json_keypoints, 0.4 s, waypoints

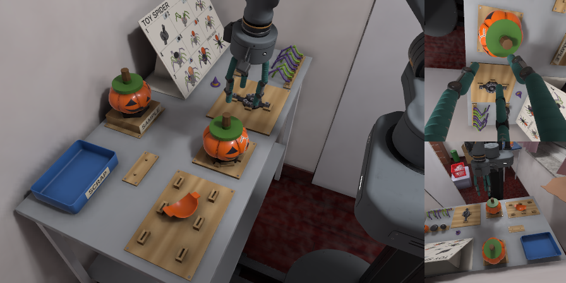R 479 -97 204, 11 -7 -99, 64 77 2, 66. Base. Camera 257 576 757, 29 -63 -72, -91 -42 0
{"arm": {"points": [465.2, -88.1, 323.0, 451.0, -130.0, 203.3, 506.2, -63.5, 204.8]}, "base": [0.0, 0.0, 0.000]}

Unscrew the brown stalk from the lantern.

{"arm": {"points": [477.8, -75.8, 321.6, 453.0, -84.5, 198.2, 530.1, -76.7, 206.8]}, "base": [-0.2, 0.0, 0.000]}
